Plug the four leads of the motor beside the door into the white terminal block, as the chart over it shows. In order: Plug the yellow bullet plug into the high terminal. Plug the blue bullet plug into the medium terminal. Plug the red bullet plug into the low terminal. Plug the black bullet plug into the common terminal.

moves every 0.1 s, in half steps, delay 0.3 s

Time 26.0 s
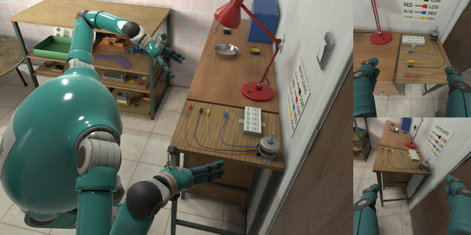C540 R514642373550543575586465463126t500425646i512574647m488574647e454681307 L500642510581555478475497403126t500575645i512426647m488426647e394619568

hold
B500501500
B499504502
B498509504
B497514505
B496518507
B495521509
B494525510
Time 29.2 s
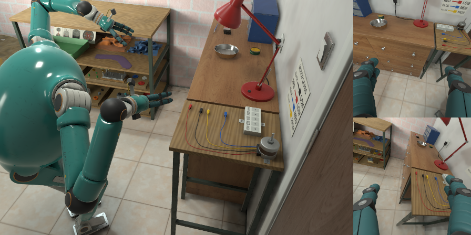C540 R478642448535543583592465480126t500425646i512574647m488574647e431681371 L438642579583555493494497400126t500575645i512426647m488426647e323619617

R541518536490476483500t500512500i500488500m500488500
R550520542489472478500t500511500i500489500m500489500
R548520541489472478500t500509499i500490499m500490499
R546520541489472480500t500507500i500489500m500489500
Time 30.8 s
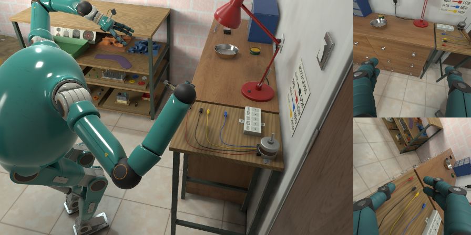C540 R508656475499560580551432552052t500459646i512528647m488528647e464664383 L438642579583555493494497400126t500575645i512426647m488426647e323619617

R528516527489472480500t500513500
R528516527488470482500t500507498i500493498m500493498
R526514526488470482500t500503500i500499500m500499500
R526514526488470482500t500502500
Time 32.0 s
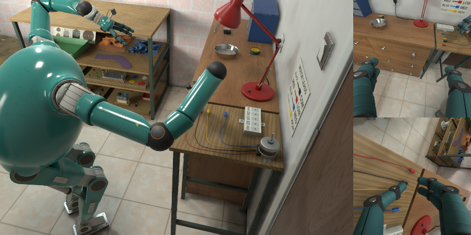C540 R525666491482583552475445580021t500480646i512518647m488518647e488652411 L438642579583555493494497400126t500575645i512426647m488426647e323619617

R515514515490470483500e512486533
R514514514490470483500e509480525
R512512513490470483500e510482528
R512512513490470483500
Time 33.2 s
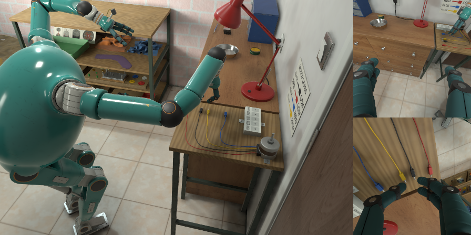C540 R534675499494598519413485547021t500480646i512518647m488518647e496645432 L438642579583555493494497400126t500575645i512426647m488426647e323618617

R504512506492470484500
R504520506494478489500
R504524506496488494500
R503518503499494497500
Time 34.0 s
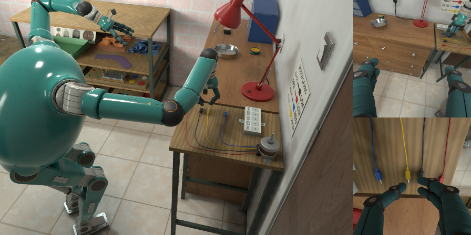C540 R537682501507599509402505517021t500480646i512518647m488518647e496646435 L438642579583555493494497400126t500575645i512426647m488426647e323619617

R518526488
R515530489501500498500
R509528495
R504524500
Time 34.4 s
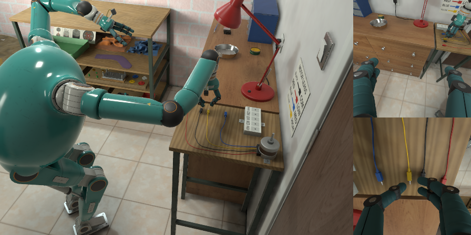C540 R538684500507599509402505517021t500480646i512518647m488518647e496647435 L438642580583555493494497400126t500575645i512426647m488426647e323619617

R500522500
R500520500
R500518500
R500510500
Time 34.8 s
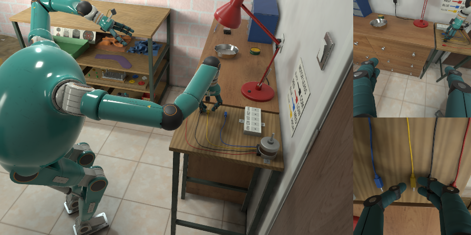C540 R540689499508599510402506517021t500480646i512518647m488518647e496649433 L438642579583555493494497400126t500575645i512426647m488426647e323619617

hold
hold
R500502500t500505500i500497501m500497501
R500500500m500496501
R500498500t500505500i500496500m500495500
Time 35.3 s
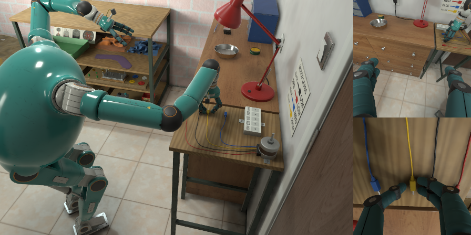C540 R540692499508599510402506517021t500480646i512518646m488518646e495651433 L438642579583555493494497400126t500575645i512426647m488426647e323619617

Rt500505500i500495500m500494500
Rt500505500i500495500m500494500
Rt500503500i500495500m500494500
Rt500503498i500498499m500497498
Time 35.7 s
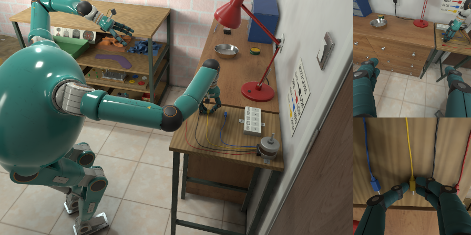C540 R540692499507599510402506517012t500485646i512515647m488514647e495651433 L438642579583555493494497400126t500575645i512426647m488426647e323619617

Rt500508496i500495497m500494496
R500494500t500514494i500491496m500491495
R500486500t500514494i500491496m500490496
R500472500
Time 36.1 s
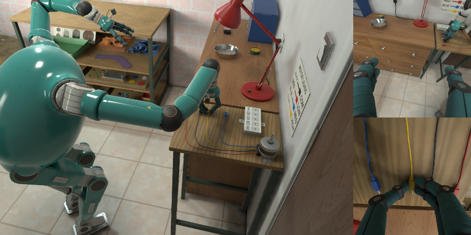C540 R540692499508599510402506517009t500486646i512513647m488511647e495651433 L438642579583555493494497400126t500575645i512426647m488426647e323619617

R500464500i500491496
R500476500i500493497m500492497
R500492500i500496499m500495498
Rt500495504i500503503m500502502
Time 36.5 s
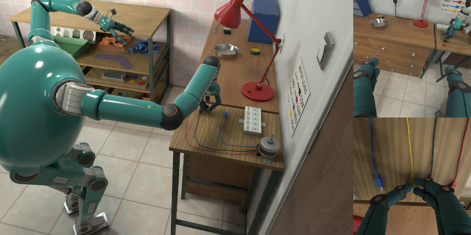C540 R540687499508599510402506517000t500496642i512507644m488506645e496649433 L438642579583555493494497400126t500575645i512426647m488426647e323619617

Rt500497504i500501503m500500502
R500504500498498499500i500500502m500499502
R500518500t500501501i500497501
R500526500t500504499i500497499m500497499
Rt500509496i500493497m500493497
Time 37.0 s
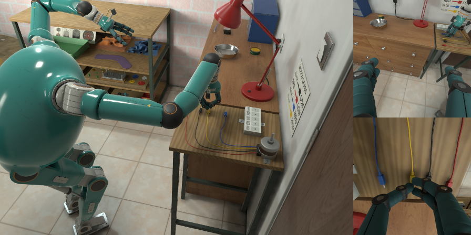C540 R540685499508599510402506517000t500494644i512508646m488506646e496648434 L438642579583555493494497400126t500575645i512426647m488426647e323619617

Rt500513493i500490495m500490495
Rt500507497i500495498m500494498
Rt500504498i500497499m500497498
R500496500t500497500i500503500m500503500
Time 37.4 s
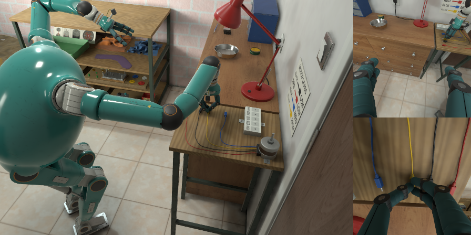C540 R540689499508599509402506516000t500496645i512505646m488504646e496650434 L438642579583555493494497400126t500575645i512426647m488426647e323619617

R500492500t500488501i500511501m500511501
R500490500t500485501i500514501m500514501
R500494500t500487501
R500496500m500507500
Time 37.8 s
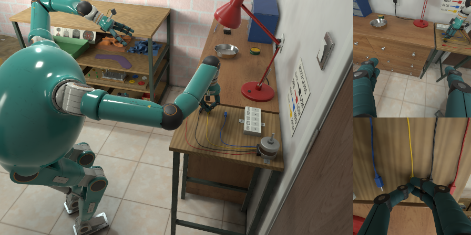C540 R540688499508599509401506516000t500495644i512505646m488505646e496649434 L438642579583555493494497400126t500575645i512426647m488426647e323619617

hold
hold
hold
R504506500500506500500
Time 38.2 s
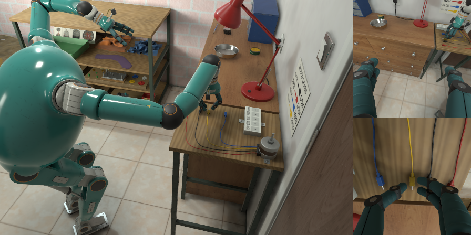C540 R540687499508599509402506516020t500481646i512518647m488518647e496649434 L438642579583555493494497400126t500575645i512426647m488426647e323619617

R507514499502510501500
R504518500
R500520500500502500500
R500520500
R500518500
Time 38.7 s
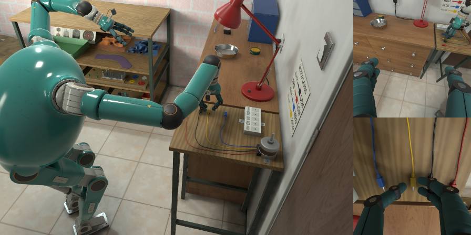C540 R541688499508599509402506520021t500480646i512518647m488518647e496649434 L438642579583555493494497400126t500575645i512426647m488426647e323619617

hold
hold
hold
R500504500500502500500t500505500i500496501m500495500
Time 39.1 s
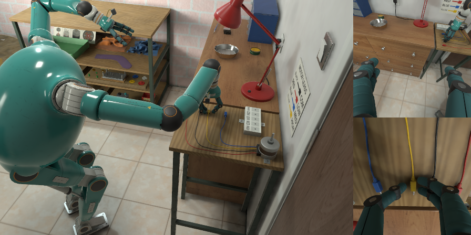C540 R541692499508599509402506521021t500480646i512518646m488519647e495651434 L438642579583555493494497400126t500575645i512426647m488426647e323619617

R498500499
Rt500505500i500496500m500495500
Rt500505500i500494500m500495500
R500500500t500505500m500495500
Rt500501500i500498500m500497500
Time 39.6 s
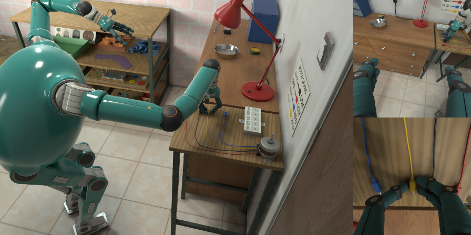C540 R540692499508599509403506522015t500484646i512516647m488516647e495651433 L438642579583555493494497400126t500575645i512426647m488426647e323619617

Rt500505497i500497498m500496498
R500502500t500510495i500493496m500493496
Rt500514494i500491496m500491496
Rm500491496
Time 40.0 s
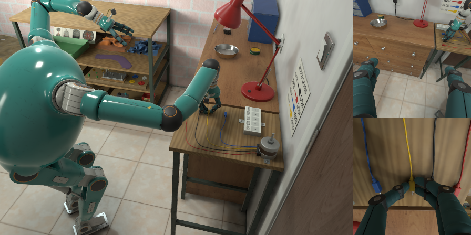C540 R540692499508599509403506522009t500486646i512513647m488512647e495651433 L438642579583555493494497400126t500575645i512426647m488426647e323619617

Rt500512495
R500496500i500491497
R500490500
R500484500
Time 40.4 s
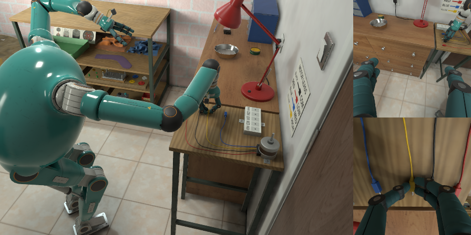C540 R540692499508599509403506522007t500488645i512512646m488512646e495651433 L438642579583555493494497400126t500575645i512426647m488426647e323619617

R500480500
R500476500
R500474500
R500484500
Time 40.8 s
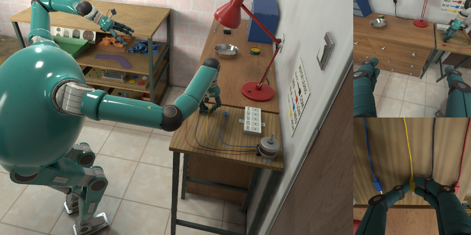C540 R540690499508599509403506522007t500488645i512512646m488512646e495650433 L438642579583555493494497400126t500575645i512426647m488426647e323619617

R500494500
hold
hold
R500490500489490495500t500514493i500488495m500489495
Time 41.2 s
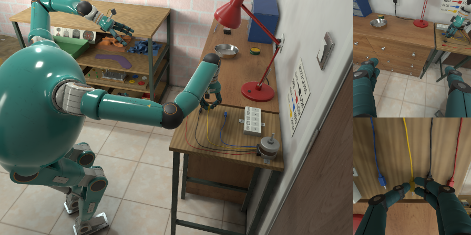C540 R540685499508599509403506522007t500488645i512512646m488512646e496648434 L438642579583555493494497400126t500575645i512426647m488426647e323619617

R502478501480478492500t500522488i500482491m500482492
R504476500476476490500t500525486i500480490m500480491
R508478497477476488500i500480490e503472523
R510478496475474487500e501466518
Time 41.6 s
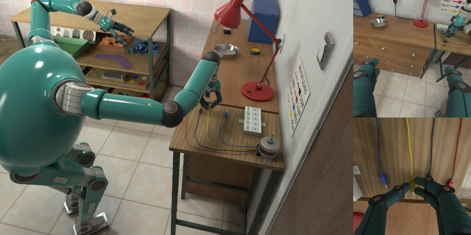C540 R540684499510599505402509516007t500488645i512512646m488512646e496648435 L438642579583555493494497400126t500575645i512426647m488426647e323619617

R512478492475474487500e501464513
R515482491477476488500e500470511
R518482488477476486500e500472506
R519482486476476486500e498476504
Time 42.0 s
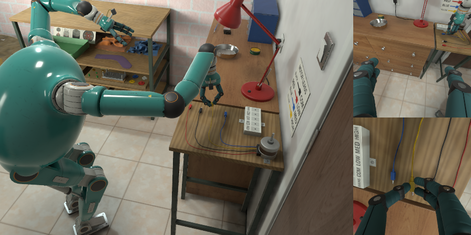C540 R542679498519598489402518494006t500489645i512512646m488511646e497642441 L438642579583555493494497400126t500575645i512426647m488426647e323618617

R521486485476478486500
R524484484476478486500
R525488482476478486500
R527488481476480484500
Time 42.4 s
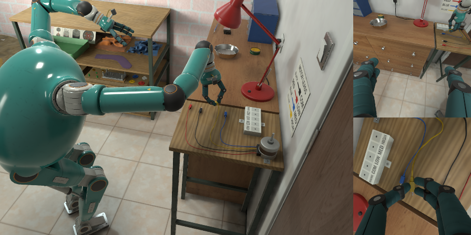C540 R546675494532592476407525473006t500489645i512512646m488511646e497636442 L438642579583555493494497400126t500575645i512426647m488426647e323619617

R530490480476480484500
R533492479475480483500
R534494475473480482500
R534494475473482482500
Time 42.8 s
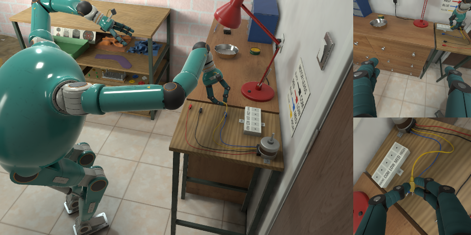C540 R553672490546582466416528453006t500489645i512512646m488511646e496634442 L438642579583555493494497400126t500575645i512426647m488426647e323619617

R534496475475484483500
R537498474473484482500
R537500472473486482500
R537504474473488482500
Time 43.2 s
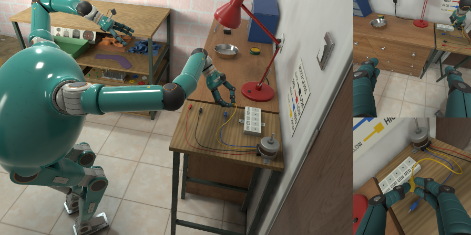C540 R560670485562567458428527436006t500489645i512512646m488511646e496633440 L438642579583555493494497400126t500575645i512426647m488426647e323619617

R537506474471488482500
R537508474469488481500
R537510474470490483500
R533512477470492483500
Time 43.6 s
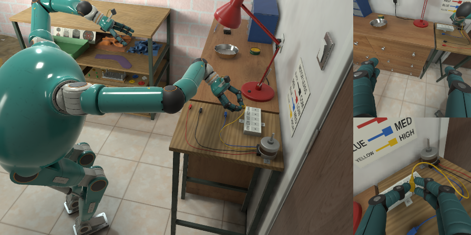C540 R569670478574548453438521424006t500489645i512512646m488511646e496634438 L438642579583555493494497400126t500575645i512426647m488426647e323619617

R532514481468492483500
R530518480467492484500
R525520482470494488500
R525524482480496492500
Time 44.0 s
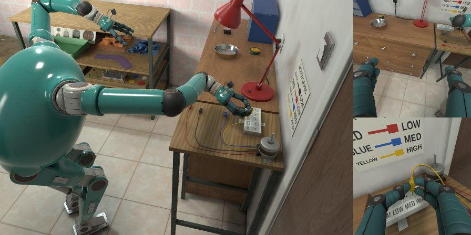C540 R577671473582526449446509417006t500489645i512512646m488511646e496637438 L438642579583555493494497400126t500575645i512426647m488426647e323619617

R521528485
R512518492
hold
hold
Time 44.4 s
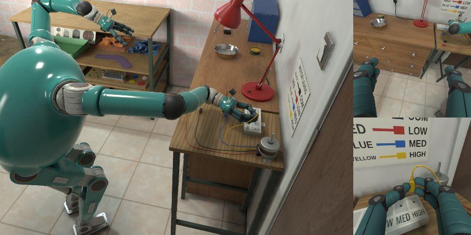C540 R583676469586510449449497414006t500489645i512512646m488511646e497642439 L438642579583555493494497400126t500575645i512426647m488426647e323619617

R500500500
hold
R500504500
R496516498503500499500
R494524498503500497500
R498520499
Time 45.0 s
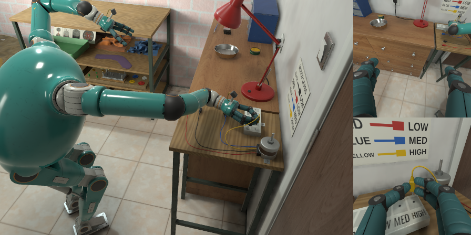C540 R584677468586510449449498414006t500489645i512512646m488511646e497643440 L438642579583555493494497400126t500575645i512426647m488426647e323619617

R503514499
R505512498
R505512498
R501512498
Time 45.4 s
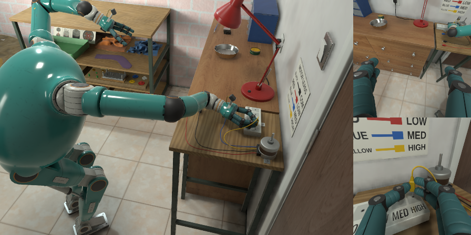C540 R583681468586510449449500414006t500489645i512512646m488511646e497645440 L438642579583555493494497400126t500575645i512426647m488426647e323619617

R498516499
R500520500
R502518501
R503514499
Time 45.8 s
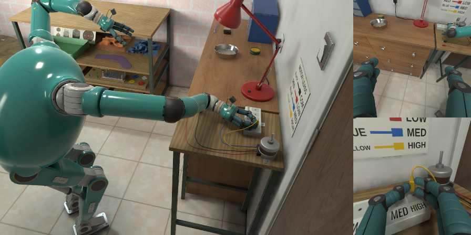C540 R584683467586510449449500414006t500489645i512512646m488511646e497647440 L438642580583555493494497400126t500575645i512426647m488426647e323619617

hold
hold
R503506499i500480491m500480490
R503502499t500521489i500484493m500483492
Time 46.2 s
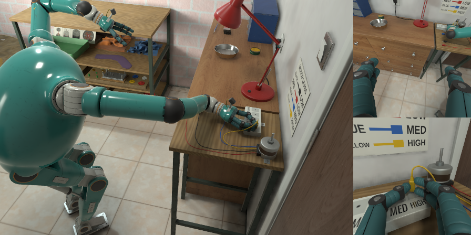C540 R584685467586509449449500414006t500489645i512512646m488511646e497648441 L438642579583555493494497400126t500575645i512426647m488426647e323619617

R503502499t500509496i500493497m500493497
R503500499t500497500i500502500m500502500
R504492495501500503500t500494501i500504501m500504501
R505486493503500503500t500494501m500504500
R504486495t500495501i500503500
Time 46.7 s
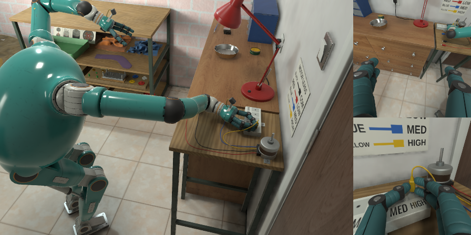C540 R584684467586510449449500414006t500488645i512512646m488512646e497648441 L438642579583555493494497400126t500575645i512426647m488426647e323620617

Rt500499500i500501500
hold
hold
Rt500504500i500496500m500496500
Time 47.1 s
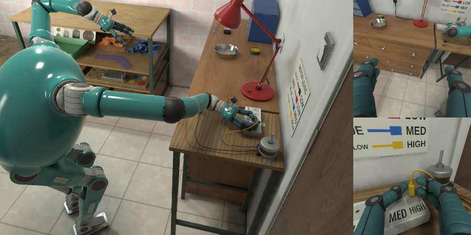C540 R585683466586512450449500414016t500482646i512516647m488516646e497646439 L438642579583555493494497400126t500575645i512426647m488426647e323619617

Rt500505500i500495500
Rt500505500i500495500m500496500
Rt500505500i500495500m500495500
Rt500499500i500495500m500498500
Ri500495500m500501500
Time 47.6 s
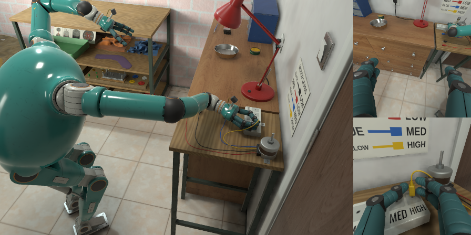C540 R585682467586512450449500414012t500485645i512514647m488514646e497646439 L438642579583555493494497400126t500575645i512426647m488426647e323619617

Rt500507497i500496498m500495498
Rt500519492i500489494m500487495
Rt500527486i500482490m500480491
Rt500528484i500479489m500478490
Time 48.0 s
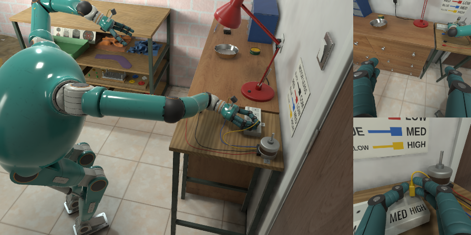C540 R585682467586512450449500414009t500485646i512509647m488513647e497646439 L438642579583555493494497400126t500575645i512426647m488426647e323619617

R501502498
R501506498
R500512500
R500518500
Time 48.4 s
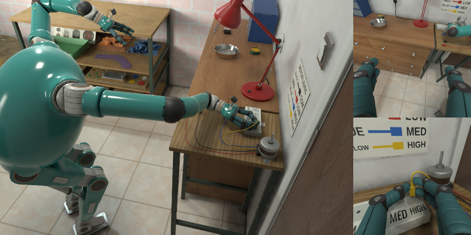C540 R585682467586512450449500414004t500489645i512508646m488511646e497646439 L438642579583555493494497400126t500575645i512426647m488426647e323619617

R500524500
R500530500
R500532500500500504500
R501528498
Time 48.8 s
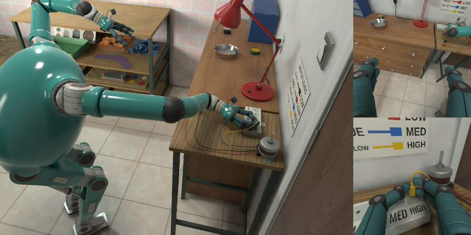C540 R585683467586511449449501414004t500489645i512509646m488511646e497646440 L438642580583555493494497400126t500575645i512426647m488426647e323619617

hold
hold
hold
R501512498
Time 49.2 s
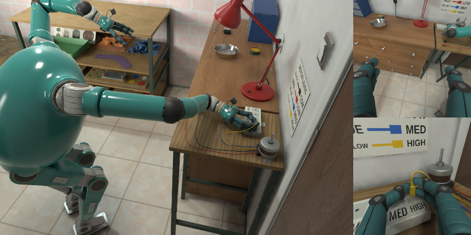C540 R585684467586511449449501414004t500489645i512508646m488511646e497648440 L438642580583555493494497400126t500575645i512426647m488426647e323619617

R501502498
R501498498
R501498498
hold
R501498498
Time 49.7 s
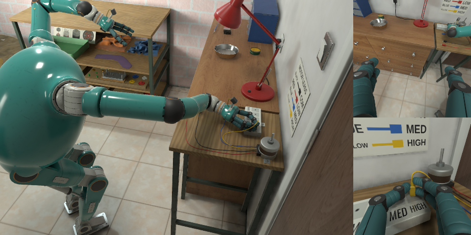C540 R585684467585512450449500414004t500489645i512508646m488511646e497647440 L438642579583555493494497400126t500575645i512426647m488426647e323620617

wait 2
Rt500524487i500482491m500481491
R501500498t500512494i500493496m500491496
Rt500497499i500505499m500503499
R498500499t500492500i500510500m500507500
R496500500t500491501i500511501m500508501
R491500505t500492501i500508501m500506501
R481498514t500497501i500503501m500502501
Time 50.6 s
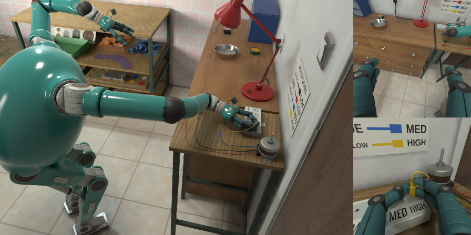C540 R585684467585512449449500414008t500487645i512511645m488513646e497647440 L438642580583555493494497400126t500575645i512426647m488426647e323619617

R471496518502500501500t500501500
R471488518512504507500m500499500
R476482516525510513500t500501500i500499500
R481480516531512515500
